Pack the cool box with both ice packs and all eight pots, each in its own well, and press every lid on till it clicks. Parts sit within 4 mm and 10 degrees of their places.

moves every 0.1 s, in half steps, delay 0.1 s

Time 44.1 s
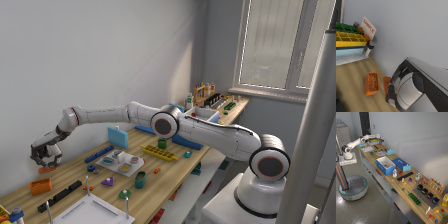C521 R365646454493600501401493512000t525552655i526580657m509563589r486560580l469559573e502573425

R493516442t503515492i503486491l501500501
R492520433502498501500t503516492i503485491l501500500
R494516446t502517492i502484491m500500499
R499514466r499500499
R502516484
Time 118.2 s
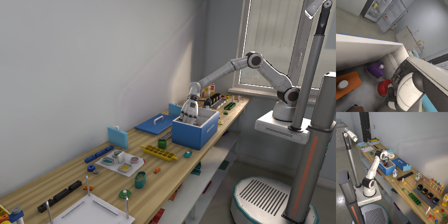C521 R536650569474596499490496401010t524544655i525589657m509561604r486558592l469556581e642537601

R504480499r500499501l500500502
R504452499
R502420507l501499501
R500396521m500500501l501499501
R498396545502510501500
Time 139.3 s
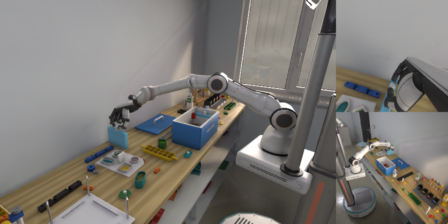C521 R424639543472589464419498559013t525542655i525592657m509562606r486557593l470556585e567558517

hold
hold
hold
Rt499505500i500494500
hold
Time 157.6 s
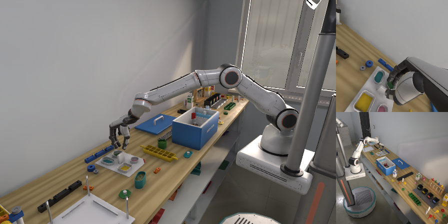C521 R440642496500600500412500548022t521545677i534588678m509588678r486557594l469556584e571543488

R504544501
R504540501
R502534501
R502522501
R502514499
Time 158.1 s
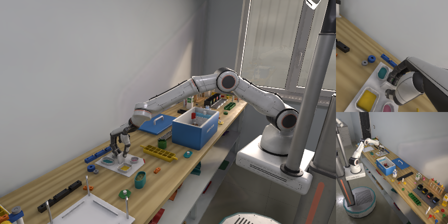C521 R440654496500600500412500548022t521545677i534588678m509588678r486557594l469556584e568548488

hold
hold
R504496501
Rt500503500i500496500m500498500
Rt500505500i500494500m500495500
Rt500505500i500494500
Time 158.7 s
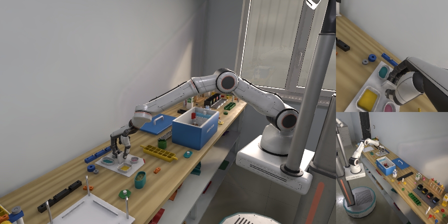C521 R440655496500600500412500548021t521545677i534587678m509588678r486557594l469556584e567548488

Rt500505500i500498499m500495500
Rt500504500m500495500
Rt500504500m500495500
Rt501504499i499497500m500498499
Rt501514495i498493498m500495496r500500496l501500497
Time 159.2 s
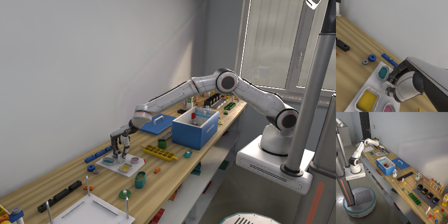C521 R440655496500600500412500548010t521551677i534583678m509581679r486557594l469556584e567548488

Rt502522491i498489496m499491494
Rt502524491i498489496m499489495r500500496l501501496
Ri498489496r500500496l501501496
R502490501r500500496
R502486501r500501496l500501497
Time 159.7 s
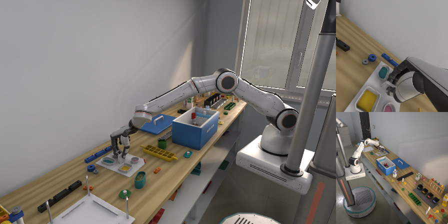C521 R441655496500600500412500548006t521553676i533581677m508581677r486557588l470557579e567548488

R502476501r500501496l500501497
R504474499
R502478499r499501496l500501497
hold
Rr499501497l500501497
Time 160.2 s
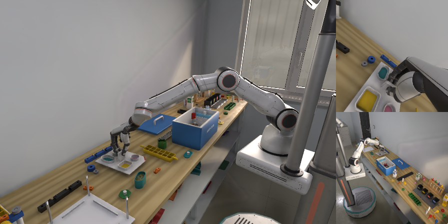C521 R440651496500600500412500548006t521553676i533581677m508581677r486558582l469559574e568547488

hold
R504492501r500502498
R504470501500498500500
R504440501500496500500
R506406502500488500500
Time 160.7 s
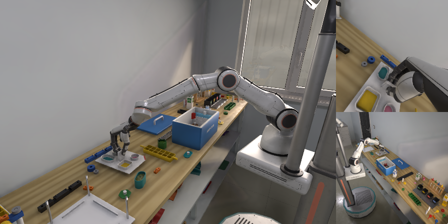C521 R440647496500600500412500547006t521553676i533581677m508581677r486560579l469559572e570544488

R509388505501480498500
R521380514500476500500
R537382525500472500500
R557394541500468500500
R573412552501466498500
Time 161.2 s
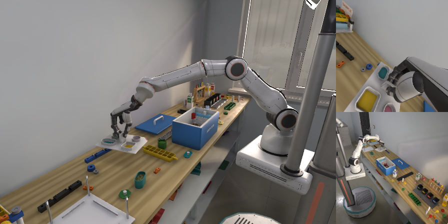C521 R446618499500600501404499528006t521553676i533581677m508581677r486560579l469559572e583529493

R586440562499466498500
R593462568498464499500
R594482570499464498500
R595492568499464498500
R593498568499464498500
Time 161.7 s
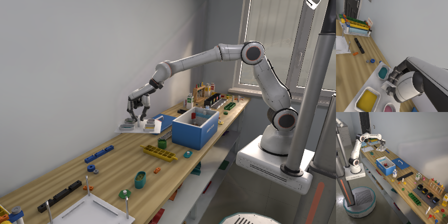C521 R468607516499600501400499495006t521553676i533581677m508581678r486560579l469559572e602515501

R594500570499464498500
R598500571499462498500
R602500572499460496500
R604498575499460496500
R604498575497462495500
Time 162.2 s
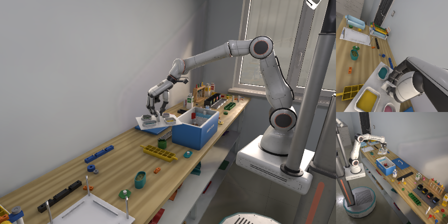C521 R494607534499600501408499461006t521553676i533581677m508581678r486560579l469559572e613511508

R602500574497462495500
R602502574499462496500
R604502575499464496500
R606500574499466496500
R605500575499468496500
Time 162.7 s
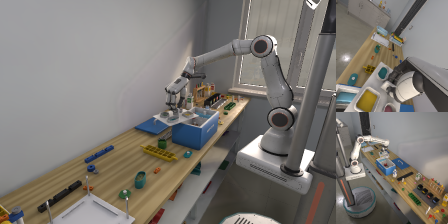C521 R518607552498600501425499434006t521553676i533581677m508581678r486560579l469559572e617511514

R604500575500470494500
R602500572500472494500
R596500566500476494500
R580500556500484494500
R559500542499492496500
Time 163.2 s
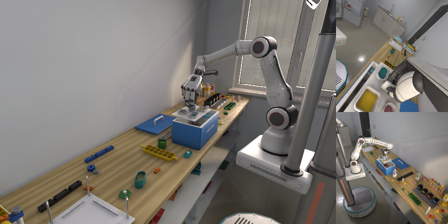C521 R547607572498600500446499416006t521553676i533581677m508581678r486560579l469559572e621514523

R537500525499496496500
Rt501522492m500489495r500501500
hold
hold
hold
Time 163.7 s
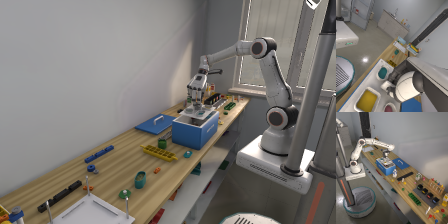C521 R553607577499600500448500414006t521553676i533581677m509581678r486561579l469559572e621514525

hold
hold
R501500498
hold
R502498499
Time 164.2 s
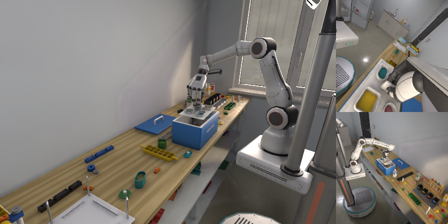C521 R553608577500600500448500414006t521553676i533581677m509581678r486561579l469559572e621514525

hold
hold
hold
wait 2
R501500496507500510500
R500506492512502522500
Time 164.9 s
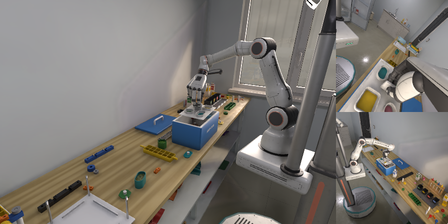C521 R552608577497600502448500414006t521553676i533581677m509581678r486561579l469559572e622513524

R508510488515502527500
R515514490515500527500
R512522493510498517500
R507532496
R505544497
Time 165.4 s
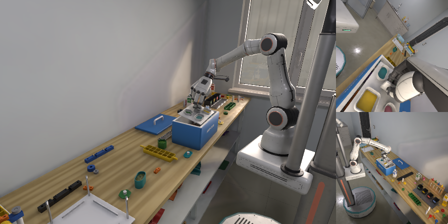C521 R553613575480597512448500415006t521553676i533581677m509581678r486561579l469559572e628510517

R510548494
R507542496
R502534499497500495500
R490528506490500483500
R480526511485500473500
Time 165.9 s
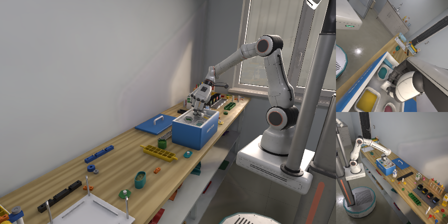C521 R554625575486599508448500415006t521553676i533581677m509581678r486561579l469559572e624513523

R480520511483500470500
R488514507488500478500
R495506503495502488500
hold
Rt502522492m499488494
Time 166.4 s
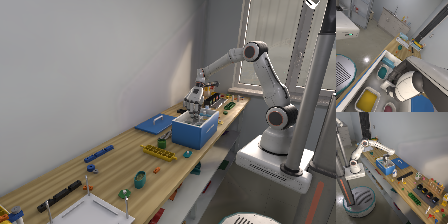C521 R551629577503600498448500415006t521553676i533581677m509581678r486561579l469559572e616520532

hold
R502498501
R502500499499500502500
R501504498501500502500
R501510498501500502500
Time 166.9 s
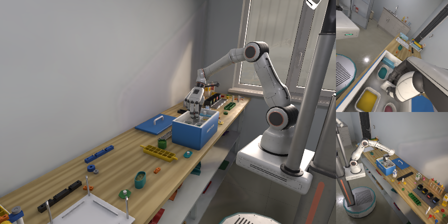C521 R551630577502600499448500415006t521553676i533581677m509581677r486561579l469559572e616519532

R501516498
R502524499
R502524499
R502516499
R501508498
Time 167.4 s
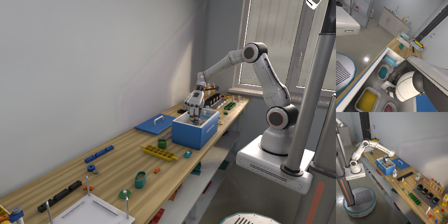C521 R551635576501600499448500415006t521553676i533580677m509581677r486561579l469559572e615521533

R501508498
hold
hold
R500498500
hold
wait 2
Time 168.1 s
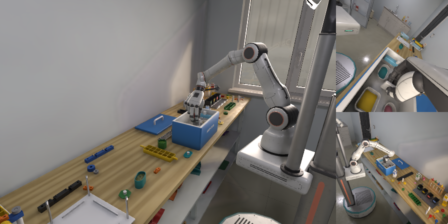C521 R551635576501600499448500415006t521553676i533580677m509581677r486561579l469559572e615521533

R502498499
hold
hold
Ri499490497
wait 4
Rt501518494i498493498m499491496
R501504498t500507498i499497499m499496499
R501508498t500499500i500501500m500501500
Rt500499500
Rt500499500i500502500m500502500r501500500l499500500
Rt500498500i500502500m500502500
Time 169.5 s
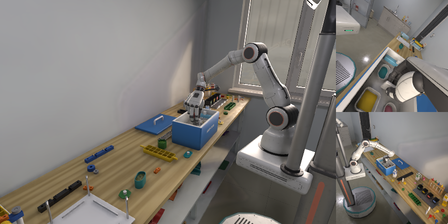C521 R551636576501600499447500415010t521551676i534582678m509582677r486561579l469559572e615521534

R502500499t500496500i500504500m500504500
Rr499500500l501500500
Rr499498503l502498503
Ri500501500r499497509l501499505
Ri500501500m500501500r499499507l501497508
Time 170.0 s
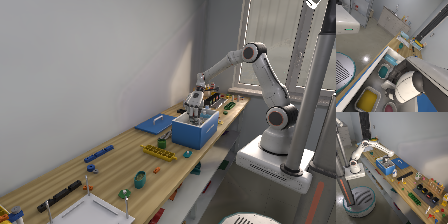C521 R551636576501600499448500415018t521547676i534586678m509586677r486559582l469558574e615521534

Rr500499504l500499505
R501494498t500499500r500500503l500500504
R501472498r500500503l501500502
R500446494r500500503l501500502
R497420474500504500500r500500503l501500502
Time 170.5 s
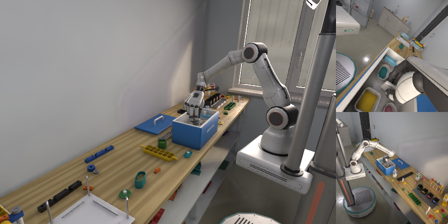C521 R551632576501600499448500415020t521546676i534587678m509587677r486558590l469556582e616519531

R492410454500512500500l500500502
R490428447498534501500r500499502
R491462452495556503500r500499502l501499501
R491482458495568505500l501499501
R493488459496570505500
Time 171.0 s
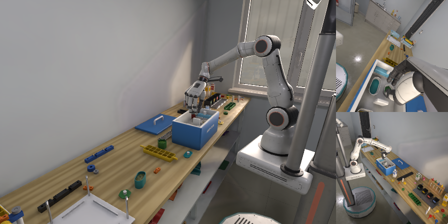C521 R548616565500600498424498435020t521546676i534587678m509587677r486557594l470556584e627509514

R495492459498570506500
R494496461500570506500
R494498461500570506500
R494500461500568506500
R497500468502558507500
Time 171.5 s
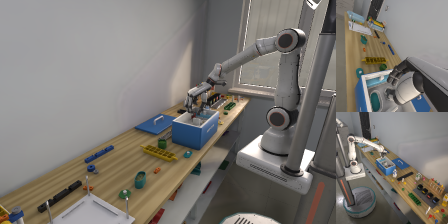C521 R545614555495600498400495494020t521546676i534587678m509587677r486557594l470555585e643504492

R497500474503546505500
R496500478501540502500
R495500480501536502500
R497498482501526502500
R499498487502518501500
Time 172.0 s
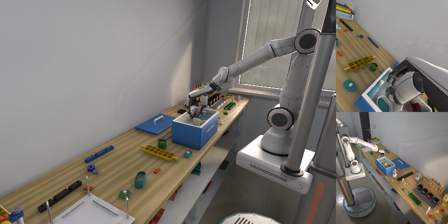C521 R544615548492600501406492535020t521546676i534587678m509587677r486557594l470555585e653505483

R499500489502516501500
R497498489502516501500
R499498487500516500500
R499500487499516502500
R499500489499518502500
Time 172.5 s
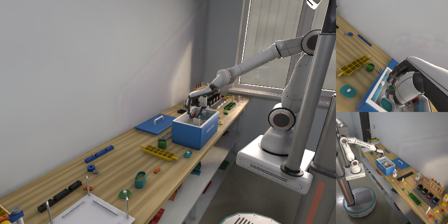C521 R543615545492600504412491547020t521546676i534587678m509587677r486557594l470555585e657505482

R497498489500518500500
R496498484500518500500
R496500484502518501500
R498500485501518502500
R497498489501514502500
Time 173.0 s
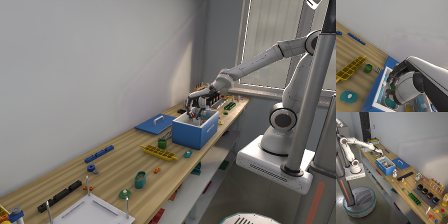C521 R542615541492600506422490562020t521546676i534587678m509587677r486557594l470555585e660506484

hold
hold
hold
hold
hold
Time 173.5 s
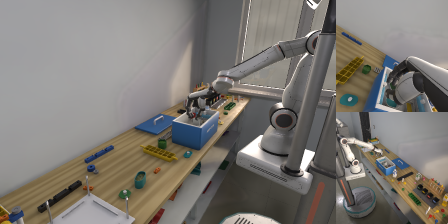C521 R542615540492599506425489565020t521546676i534587678m509587677r486557594l470555585e660506484

R501500502
hold
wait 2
Rt500498500i499503501m500499500
Rt500486503i499518504m499491494
Rt500464504i498540504m498475466
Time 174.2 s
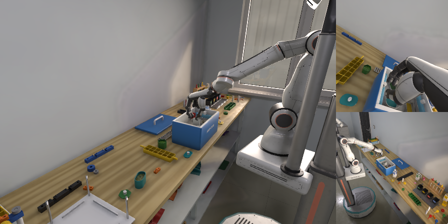C521 R542615540492599506425489565022t521544677i534589679m509586677r486557594l470555585e660506484

Rt501451500i491545499m499476444
Rt501458496i491539494m501489444
Rt501473495i492523495m501499470
Ri496511497m501499489
Rm500500494
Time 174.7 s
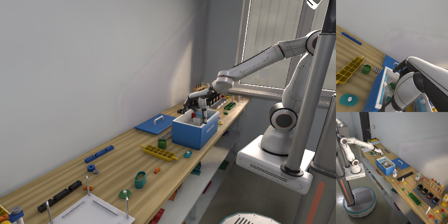C521 R542615540492599506425489565098t522485675i523648676m508561610r486557594l470555585e660506484

Rm500501495
hold
R500500500t499506502i499498501
R497500489t499512502i499493502
R493500473500502500500t500511501i500489502
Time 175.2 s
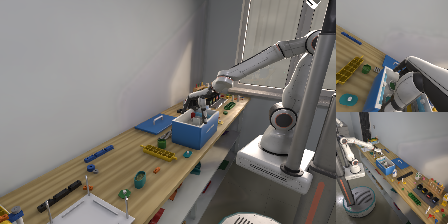C521 R542615540492599506425489565096t521487676i521647677m508562606r486557594l470555585e660506484

R492502462500512500500t500510500i500489500
R491506458500522500500i500493499
R491508460500530500500i500496498
R491508466502534501500t500503498i500494499
R492510471501534502500t500509500i500489500
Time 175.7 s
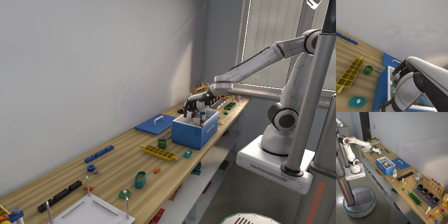C521 R539616530493599509438489578075t521500677i521631678m508562606r486557594l470555585e659505488

R491510473501536502500t500512500i500488500
R493514473500536500500t500512500i500488500
R492514475501536498500t500510500i500489493
R494518477501536498500t500509499i500488486
R495520480500536500500t500509493i502488480
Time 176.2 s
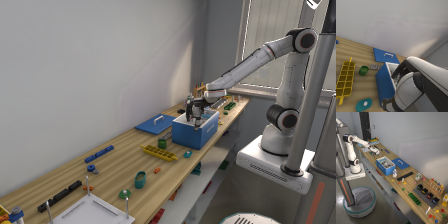C521 R537620523495599514471486595045t521518677i522607670m508562606r486557594l470555585e641504490

R497522482500534500500t500510485i502490486
R496522484501534498500t501507485i502490493
R496522486501536498500t500503491i501491499
R496526486501536498500t502506492
R497530489501536498500t502511494i501495500
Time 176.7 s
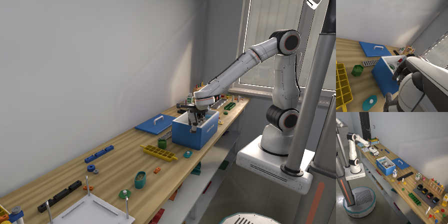C521 R536625518500599516501484599027t522529660i524593657m509561605r486557594l470555585e626506488

R498532491501534498500t502511496i501495500
R498534493500530500500t501508499
R499536496500528500500
R501532498500516500500t500502499
R501528498500506500500t500502499
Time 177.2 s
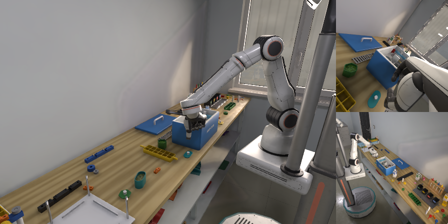C521 R535635516505599516530483594011t524542655i525588657m509561605r486557594l470555585e606513485

R502516499t500502500
R502504501t500499500i500499499
Rt500503499i500496498m500500499r500500499l500500499
Rt500502500i500499500m500501500r499500500l501500500
Rt500503499i500498499r500500499l500500499
